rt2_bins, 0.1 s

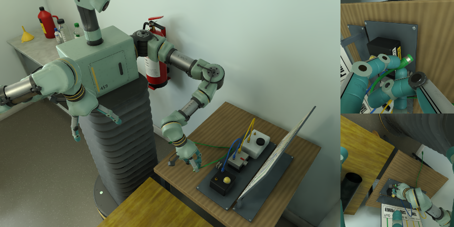R 338 -187 1277, -15 22 -96, -20 95 25, 142, tips 0 -82 147, 71 41 147, -71 41 147. L 531 116 926, 47 20 -86, -67 -55 -50, 17, tips 0 -29 102, 10 2 144, -10 1 145. Base. Camera 1003 -361 1890, -58 43 -69, 63 78 -4

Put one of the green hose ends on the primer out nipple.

0 128 128 128 128 128 128 0 128 128 128 128 128 128 128 128 128 134 134 129 138 111 113 219 128 128 128 128 128 128 128 128 128 128 128 128
